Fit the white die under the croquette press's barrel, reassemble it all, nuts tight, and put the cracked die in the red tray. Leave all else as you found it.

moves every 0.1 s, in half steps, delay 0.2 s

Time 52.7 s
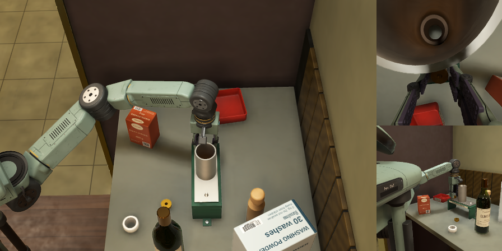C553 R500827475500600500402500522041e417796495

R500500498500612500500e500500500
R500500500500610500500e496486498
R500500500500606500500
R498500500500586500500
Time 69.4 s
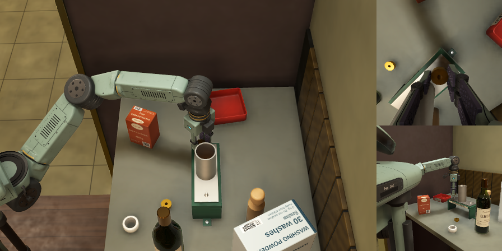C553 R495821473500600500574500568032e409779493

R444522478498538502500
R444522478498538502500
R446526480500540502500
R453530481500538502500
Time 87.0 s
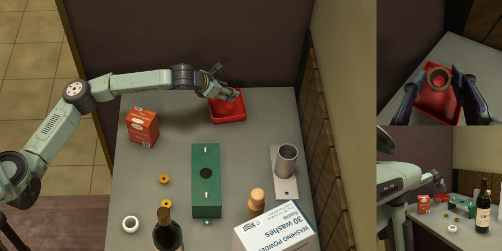C553 R521833536561570537552500414049e396813516

hold
hold
R502500498
Re500478498
Re492452497
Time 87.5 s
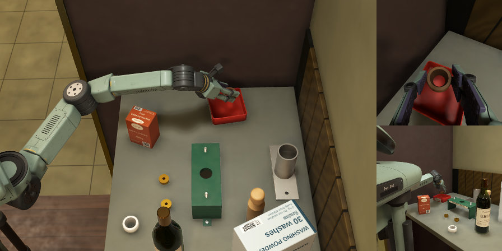C553 R521834537561570537552500414049e396815516

Re488440495
Re489438491
Re493438486
Re495438482
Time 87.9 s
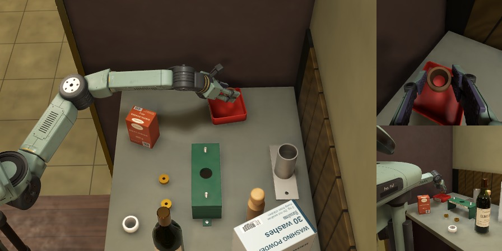C553 R521834537561570537552500414049e395806515

hold
Re500482494
hold
hold
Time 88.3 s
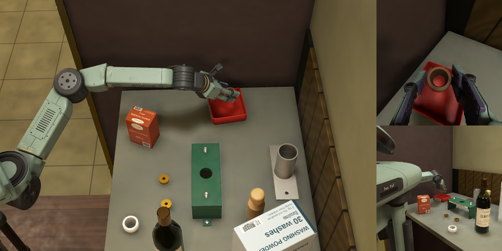C553 R521834537561570537552500414049e393795512

R498508494
R495518490500502502500
R497534492
R500546496
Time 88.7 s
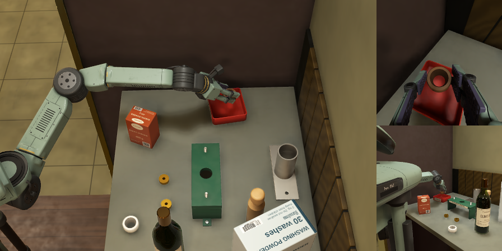C553 R521836536561570537552500414049e393794512

R500550498
R498544500
R498530500
R500522498500500500511
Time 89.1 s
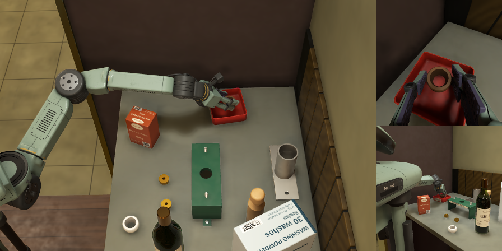C553 R521845535561571536551500414049e393797513

hold
hold
hold
R500500502
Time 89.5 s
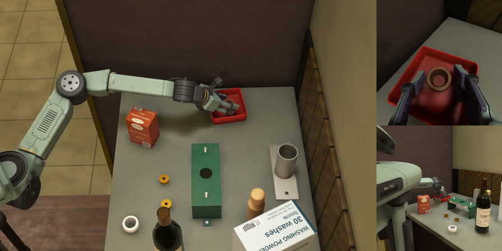C553 R521849535561571536551500414059e393800514

hold
hold
hold
R498484498
R496468496
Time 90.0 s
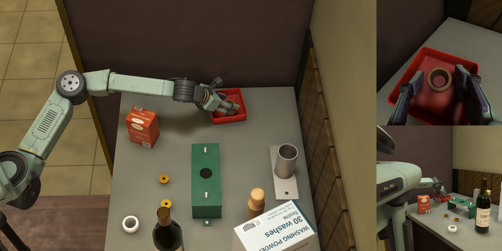C553 R521849535561571536551500414060e393800514

R494448496
R492438495500502500506
R485430487500512500500
R476434476498522500500e465498514
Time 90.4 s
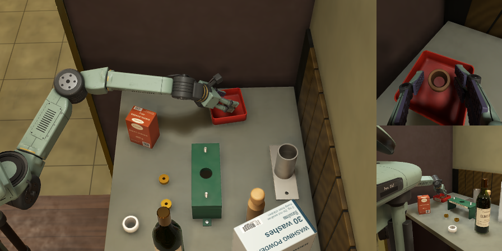C553 R520843535561571536551500414060e392797514

R463444460500530500500e448508524
R450458443500536500500
R439474430500538500500
R432484423498540500500
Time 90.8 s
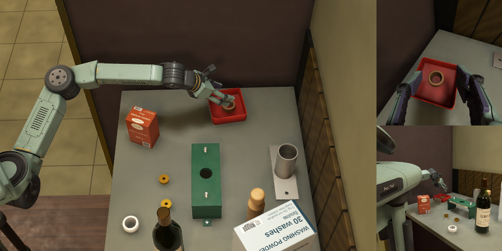C553 R514828529566570527538500408066e384794516

R430494419498540502500
R426498413498540502500
R426502413498540500500
R424506411498540500500
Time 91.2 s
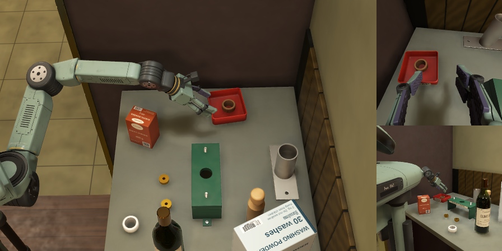C553 R500824513571570508510500401066e369796520

R424510411498538502500
R426512413500536502500
R426514413500536502500
R424516411498538502500
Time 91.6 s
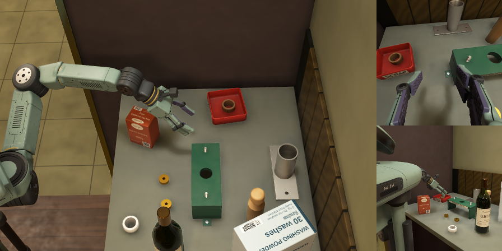C553 R484825494570570488482500402066e356801523

R426516411498538502500
R428516413498536502500
R426518411498536502500
R425518409498538502500
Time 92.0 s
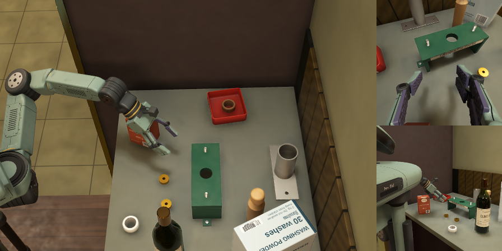C553 R468827476564571470457501410066e347809525

R427520409500538502500
R429522409500538500500
R433524408498538502500
R435528406498540502500
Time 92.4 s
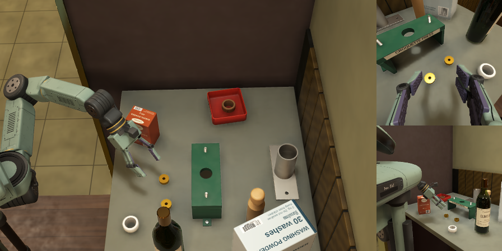C553 R452831457553571454435501424066e344816525

R448532413500538502500
R460532423500534502500
R478530443498526502500
R494522466498516500500
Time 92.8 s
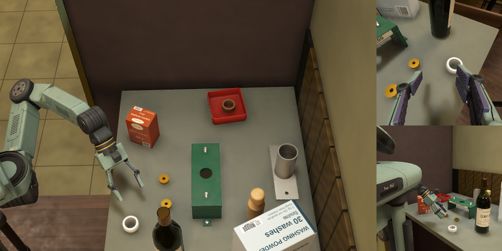C553 R439837438539571442417501445066e348822526

R499510484
R500502496
hold
hold
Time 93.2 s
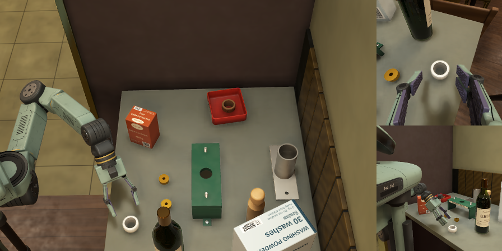C553 R436841429530571437410500457066e355825526

hold
R503510490
R507520479
R510528471
R512528471
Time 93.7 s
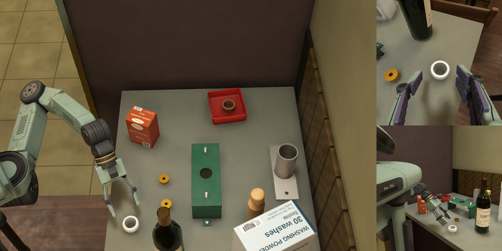C553 R436842428530571437410500457066e355825526

R510528475
R509522481
R505512490
hold
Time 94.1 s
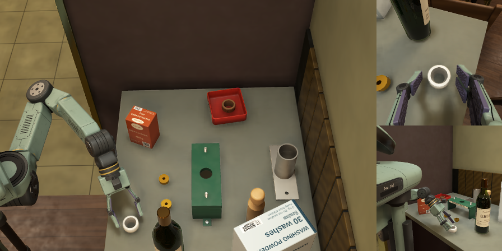C553 R439848422530571437410500457066e361825526

hold
R500500500500500500460
R500500500500500500460
R500500500500500500460
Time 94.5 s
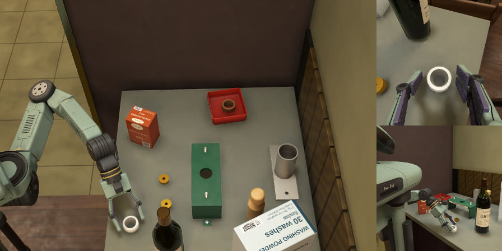C553 R439850421530571437410500457066e362825526

R500500500500500500460
R500500500500500500460
R500500500500500500490
R500500500500500500490
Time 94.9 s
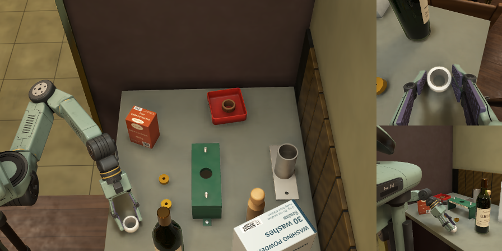C553 R439850421530571437410500457049e362825526

R500500500500500500490
hold
hold
hold
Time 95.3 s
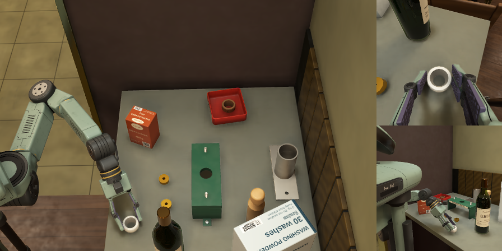C553 R439850421530571437410500457049e362825526

hold
R500486500
R500470500500496500500
R504450502500486500500
R510436505500474500500
R519432511500468500500
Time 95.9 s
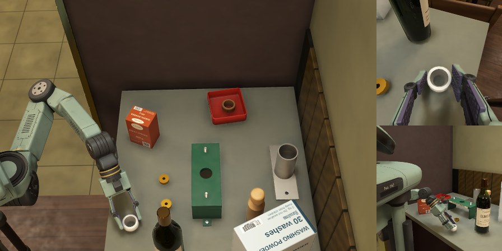C553 R439847421531571437410500456049e363823526

R529436514500466500500
R539444519500464500500
R546452525500462498500
R550462529500462498500
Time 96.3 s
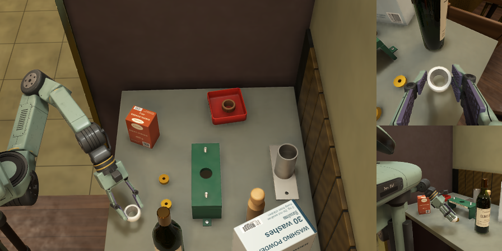C553 R443833423544572446422500437049e361808525

R556470532498462500500
R561480534500464500500e521466486
R567484535500464498500e544494493
R569490537500464498500e550498493
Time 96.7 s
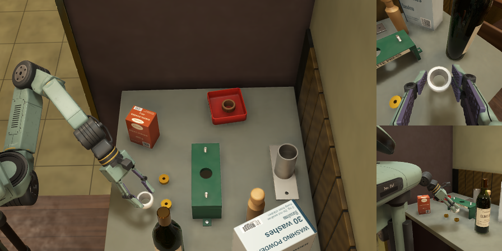C553 R454824429557572460443499418049e360793520

R571492541502464500500e554498492
R575496543502462500500e561502490
R577504543500462500500e567514489
R581508544500462498500e563506486
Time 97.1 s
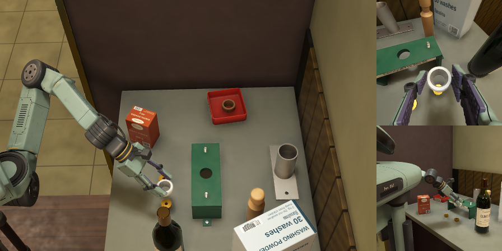C553 R469821437566572477467500406049e370791519

R581510546502464498500e563508484
R571510541502468500500e561516484
R563512536502472500500e551512484
R548512529502480500500
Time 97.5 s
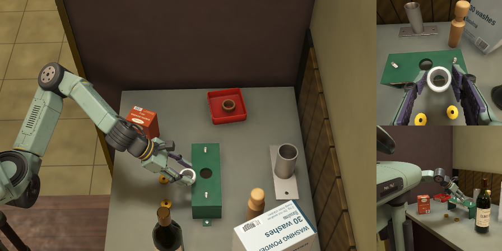C553 R486822447570571495494500400049e384793516

R535508520500486500500
R519504511500492500500
R506502504
hold
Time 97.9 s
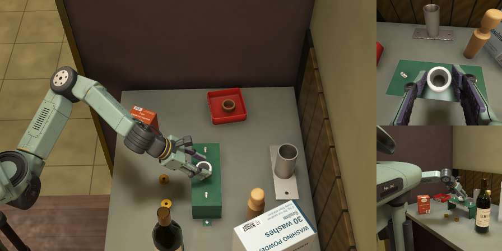C553 R497824453569572507511500401049e392794512

hold
R500508500
R500514500
R500516500
R500516500
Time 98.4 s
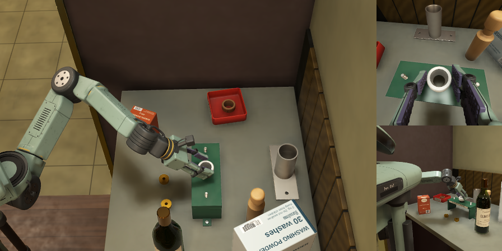C553 R498825454569572508512500401049e393794512

R500518500
R500516500
R500508500
R498504500500498500500
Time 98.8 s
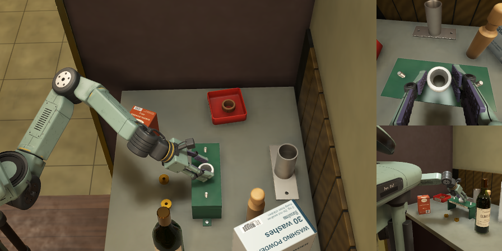C553 R498829453569572508512500401049e393796513

hold
hold
R500504500500500500517
hold
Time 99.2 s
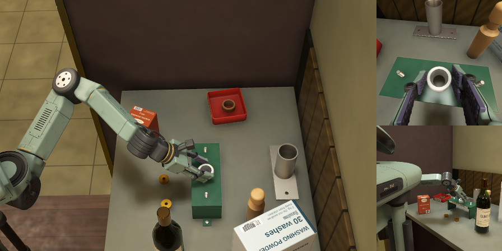C553 R498829453570571509512500401049e393796513

hold
hold
hold
hold
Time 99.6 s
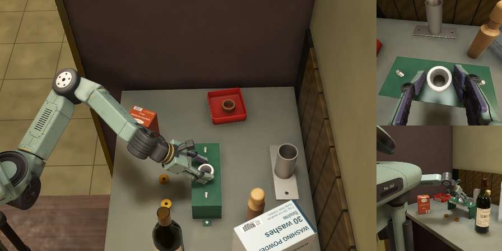C553 R498830453570571509513500401060e393796513

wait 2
R490490501
R480480497
R470468496
R470464496500498500515
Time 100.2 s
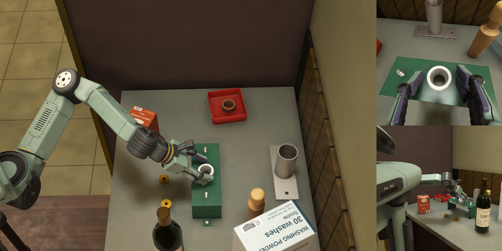C553 R497829453570571509512500401066e392796513

R492472499500494500500
R522482500502488498500e529502488
R558496504502484498500e561520478
R585506508500482498500e570514467
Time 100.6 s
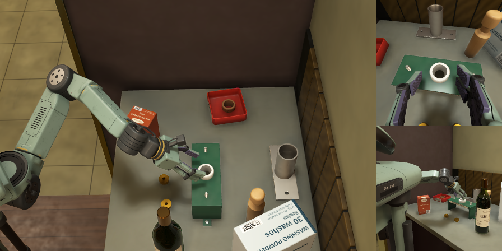C553 R493822453570571510514500401070e390792513

R597512509500482496500e571504457
R601514509502482496500
R605516509502482496500
R605516509502484494500
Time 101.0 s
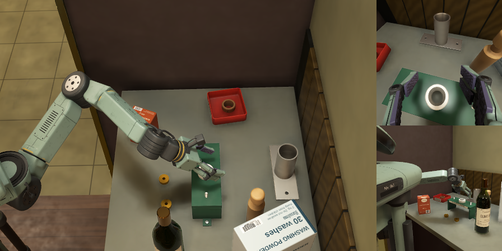C553 R509823454569570519527500404081e404795506

R605518511502484494500
R601518511502484496500
R595518511504484496500
R587518510504486494500
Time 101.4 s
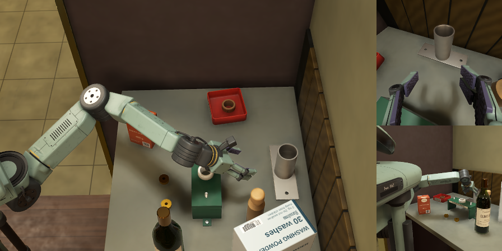C553 R531826456567568529539500408081e419797493

R563516508502490496500
R539512507502494496500
R516506505
R506502504500500498500
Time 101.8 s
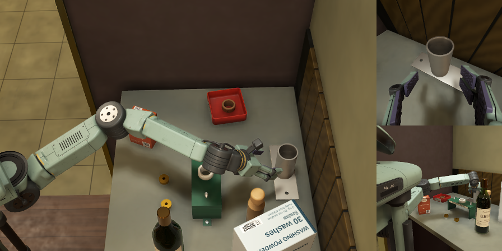C553 R549830458565567536549500413081e431801479

hold
hold
R508508503
R517518511
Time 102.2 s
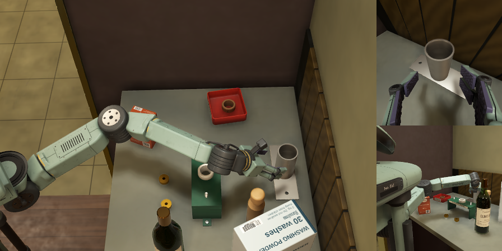C553 R552831459565566537550500413081e432802478

R525528514
R531532518
R531530518
R527528516
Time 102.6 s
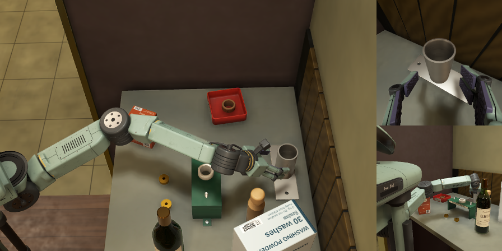C553 R555835461565566537549500413081e433804476

R527526516
R527526514
R523524512
R517518511
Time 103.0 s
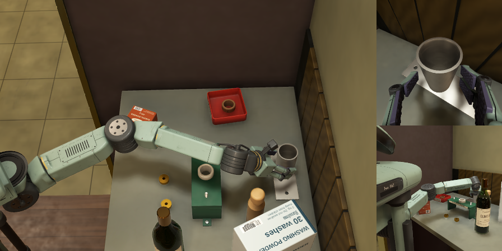C553 R561841465565566537549500413081e436809472

R508510505
hold
R500500500
R500500500500500500460
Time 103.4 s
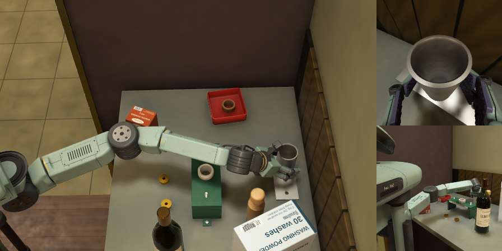C553 R565845467565566537549500413081e438812469

R500500500500500500460
R500500500500500500460
R500500500500500500460
R500500500500500500460
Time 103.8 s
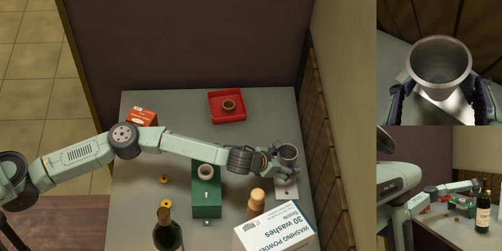C553 R565845467566566537549500413077e438812469

R500500500500500500460
R500500500500500500490
R500500500500500500490
R500500500500500500490
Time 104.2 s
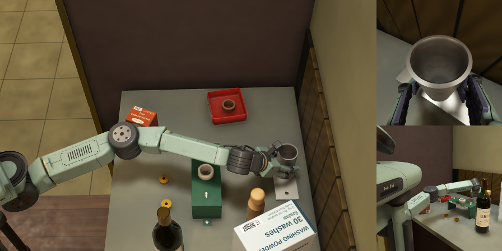C553 R565845467566566537549500413062e438812469

hold
hold
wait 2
R500486500
R498468500
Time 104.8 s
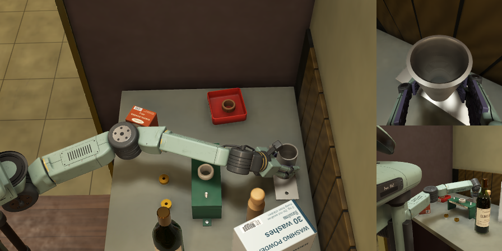C553 R565845467566566537550500413062e438812469

R482436501
R460414501
R440404504
R430406507
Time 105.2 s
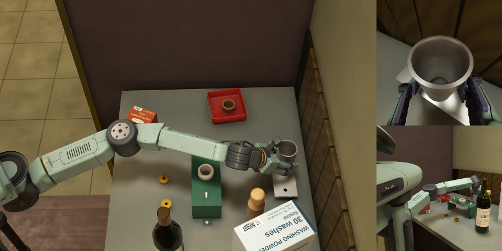C553 R563837467565566537549500413062e437809470

R424412507
R420418506500502500500
R412428498
R405442491e449476552
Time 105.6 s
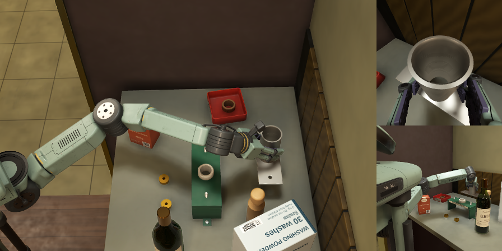C553 R548819468566566537549500413062e429798481

R400462479e453496551
R398480473e453496547
R397496467
R399508461
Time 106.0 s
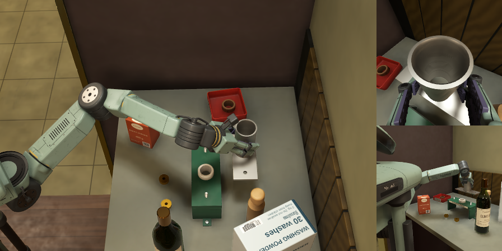C553 R528810465566566536548500412062e417793493

R407518458500500500500
R417522462
R438518470
R463510481
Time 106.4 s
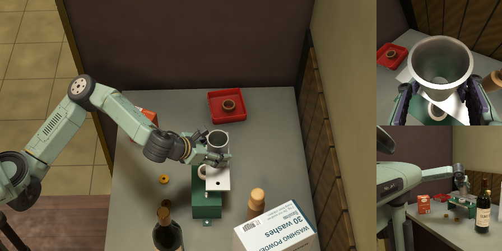C553 R507813457566565536548500412062e408791501

R481504491
hold
hold
hold
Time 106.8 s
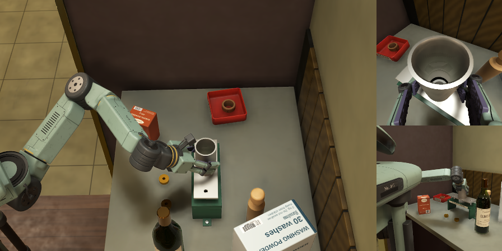C553 R500816454566566536548500412062e406791503

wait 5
R498502498
R498512498500498500500
R498520498
R498520498
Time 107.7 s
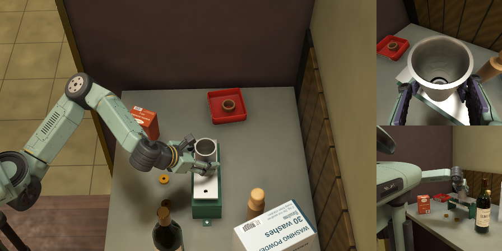C553 R500817454566566536548500413062e406791503

R498518500
R498516500500500500517
R498508500
hold
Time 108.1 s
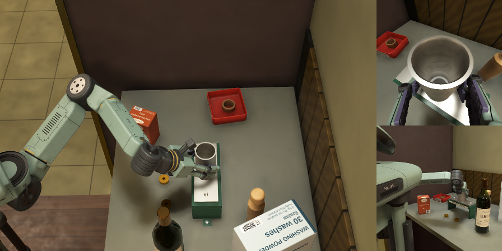C553 R500822454566566537549500413063e407793503

hold
R500502500
hold
hold
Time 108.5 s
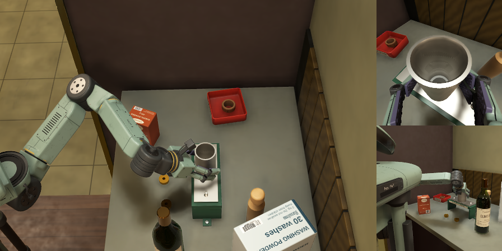C553 R500822454566566537549500413079e407794503

hold
hold
hold
R500502500
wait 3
R492490495
R479478489
R467466482
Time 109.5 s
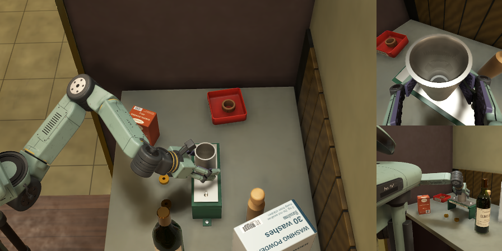C553 R500823454566566537549500413079e407794503

R458460479
R458458477500498500500
R458462477498494504466
R459482481493486513500
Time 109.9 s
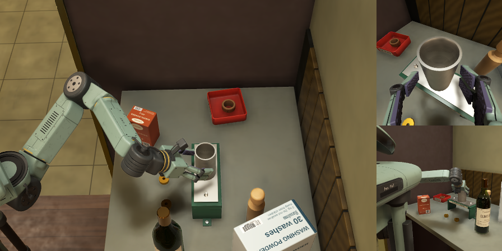C553 R493816450566566537549500413079e405790503

R461504491489478517500
R460522495485472521500
R458532495483472521500
R460536499483472521500
